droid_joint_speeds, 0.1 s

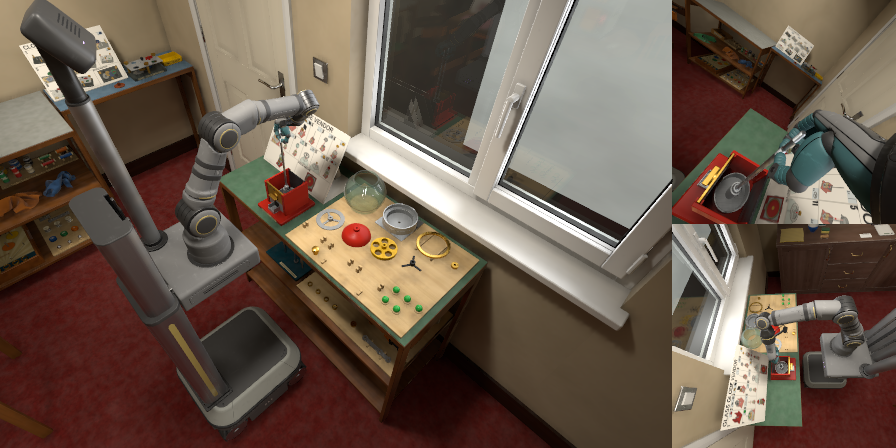R joints 3 22 5 82 36 84 -85, 458 119 1114, -21 2 -98, 10 99 -1, 0, tips 15 28 89, 16 44 90, 5 36 60. Torso joints 586. Base. Camera -182 -845 1920, 47 49 -74, 73 -69 0

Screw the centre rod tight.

[-0.18, -0.92, -0.07, 1.13, -0.03, -1.56, 1.65, 1.00, 0.000, 0.009, 0.001, 0.000, 0.000, 0.000, -0.003, 0.001, -0.017, 0.000, 0.000, 0.000, 0.00]
